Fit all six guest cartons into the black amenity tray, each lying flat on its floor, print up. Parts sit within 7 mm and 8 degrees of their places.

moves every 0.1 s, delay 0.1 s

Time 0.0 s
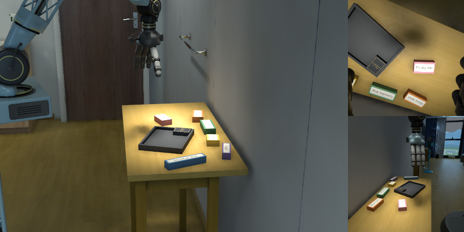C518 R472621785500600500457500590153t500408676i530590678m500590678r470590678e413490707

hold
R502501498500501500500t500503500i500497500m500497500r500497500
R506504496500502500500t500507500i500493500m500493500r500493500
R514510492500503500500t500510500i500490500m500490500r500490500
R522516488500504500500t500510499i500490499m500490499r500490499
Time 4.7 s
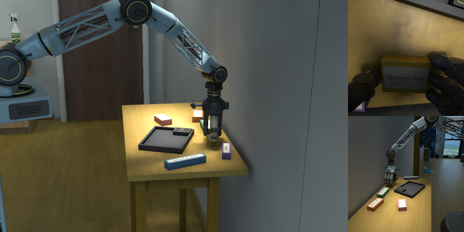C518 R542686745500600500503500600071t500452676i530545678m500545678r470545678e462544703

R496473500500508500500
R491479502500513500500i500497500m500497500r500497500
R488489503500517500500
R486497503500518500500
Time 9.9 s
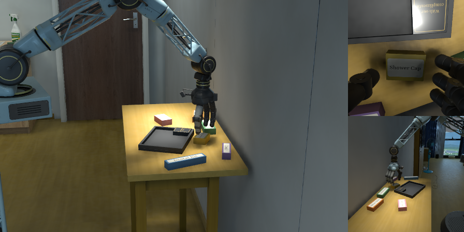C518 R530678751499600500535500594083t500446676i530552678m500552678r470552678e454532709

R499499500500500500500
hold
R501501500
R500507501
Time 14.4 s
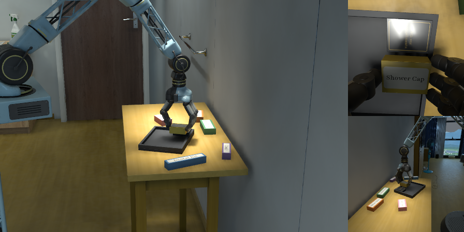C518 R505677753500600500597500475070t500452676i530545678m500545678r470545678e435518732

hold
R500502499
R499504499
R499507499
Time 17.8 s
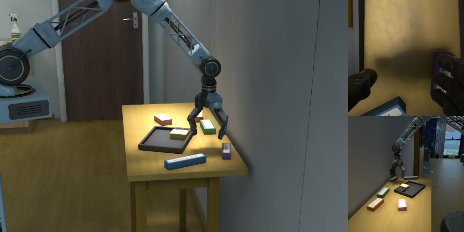C518 R537675722499600500599501485089t500443676i530555678m500555678r470554678e451528713

R522506477500497499500
R514507485500498499500
R507506494
hold
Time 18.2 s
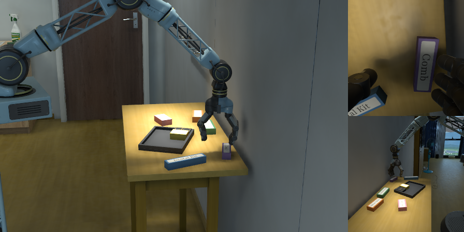C518 R545678714499600500599501489089t500443676i530555678m500555678r470554678e456534706

R500500500
hold
hold
R503505495500499500500
R507512489
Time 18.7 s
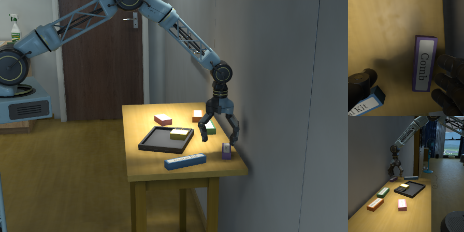C518 R545678713500600500599500489089t500443676i530555678m500555678r470554678e457535706

R507516488
R504514494500500499500
R500511499
R499511501t500501500i500499500m500499500r500499500
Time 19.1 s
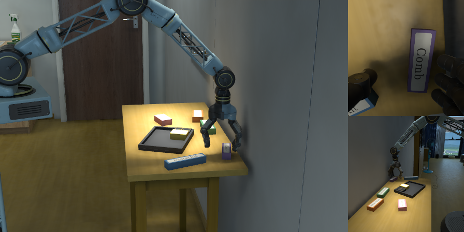C518 R548683710500600500599500490089t500443676i530555678m500555678r470554678e460539704

R500510500t500504500i500496500m500496500r500496500
R501506500t500505500i500495500m500495500r500495500
R500503500t500505500i500495500m500495500r500495500
Rt500505500i500495500m500495500r500495500
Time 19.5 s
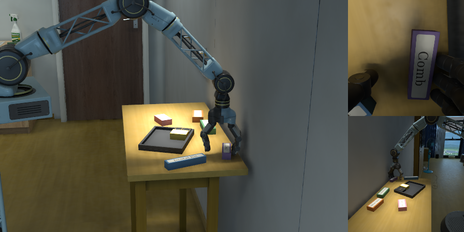C518 R548687710500600500599500490084t500446676i530552678m500552678r470552678e461542704

Rt500505500i500495500m500495500r500495500
Rt500505500i500495500m500495500r500495500
Rt500505500i500495500m500495500r500495500
Rt500505500i500495500m500495500r500495500
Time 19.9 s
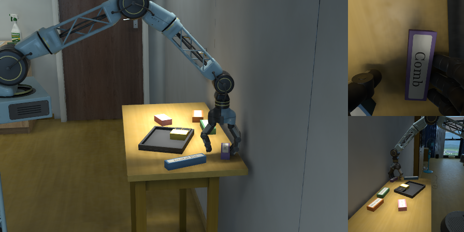C518 R548688710501600500599499490073t500451676i530546678m500547678r470546678e461542704

Rt500505500i500495500m500495500r500495500
Rt500505500i500495500m500495500r500495500
Rt500505500i500495500m500495500r500495500
Rt500505500i500495500m500495500r500495500
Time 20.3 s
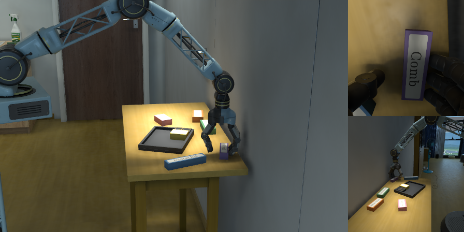C518 R548688710500600500599500490062t500456676i530541678m500541678r470541678e461542704

Rt500505500i500495500m500495500r500495500
Rt500505500i500495500m500495500r500495500
Rt500505500i500495500m500494500r500495500
Rt500505500i500495500m500494500r500495500
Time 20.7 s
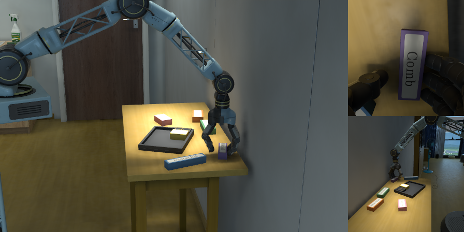C518 R548688710500600500599500490051t500461676i530535678m500535678r470535678e461542704

Rt500505500i500495500m500494500r500495500
Rt500506500i500495500m500494500r500495500
Rt500506500i500495500m500494500r500495500
Rt500506500i500495500m500494500r500495500
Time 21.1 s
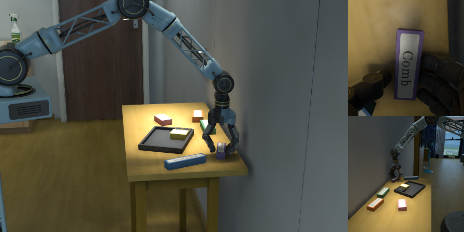C518 R548688710500600500599500490039t500467676i530530678m500528678r470529678e461542704

Rt500501500i500495500m500498500r500495500
Ri500499500r500495500
Rt500504499i500499499m500497499r500499500
Rt500508498i500498499m500496499
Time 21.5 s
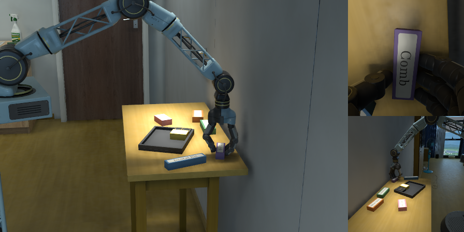C518 R548688710501600500599499490034t500468677i530526679m500526679r470524678e461542704

Rt500509498i500497499r500499499
Rm500496499
R500496500i500496499m500495499r500497499
R500489500
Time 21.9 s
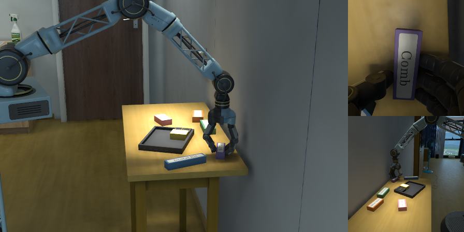C518 R548688710500600500599500490032t500470676i530526678m500526679r470525678e461542704

R496481501500501500500
R490474504
R477474509500502500500
R464479514500503501500
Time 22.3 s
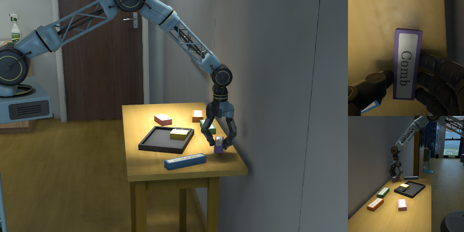C518 R545679711501600500599499489032t500470676i530526678m500525679r470525678e458536704

R453487518500503501500
R450494519500503501500
R449499519500503501500
R450500518500503501500
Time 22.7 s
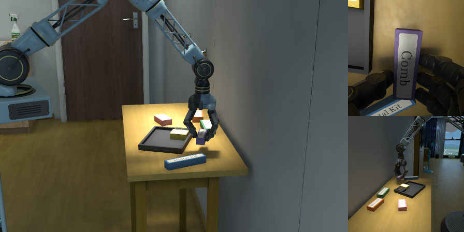C518 R525675718500600500599500484032t500470676i530526678m500525679r470525678e448522709

R453500517500503501500
R458500516500504501500
R468500512
R479500508500502501500
